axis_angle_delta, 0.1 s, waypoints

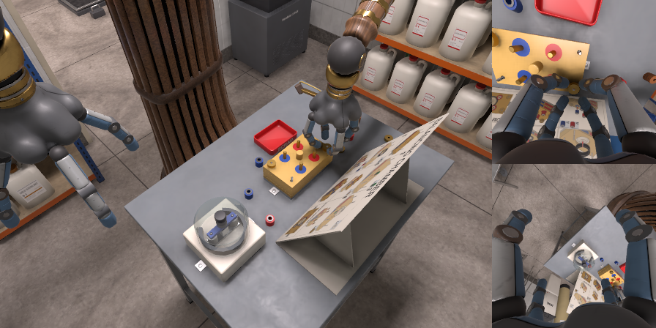R 412 -628 373, 0 0 -100, 10 99 0, 195, tips 0 -110 179, 109 0 179, 0 109 179, -109 0 179. L 598 -54 96, 0 0 -100, -75 67 0, 36, tips 0 27 179, 29 2 179, 1 -28 179, -29 -2 179. Base. Camera 868 -686 816, -43 46 -78, 76 65 -5

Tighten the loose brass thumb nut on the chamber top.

right position: 0.0 0.0 0.0; thumb: 0.0 0.0 0.0; index: 0.0 0.0 0.0; middle: 0.0 0.0 0.0; ring: 0.0 0.0 0.0
left position: 0.0 0.0 0.0; rotation: 0.00 0.00 1.00 13.0; gripper: 3.4; thumb: 0.0 0.0 0.0; index: -0.2 -0.1 -0.1; middle: 0.0 0.1 0.0; ring: 0.2 0.2 -0.1
base: 0.0 0.0 0.0
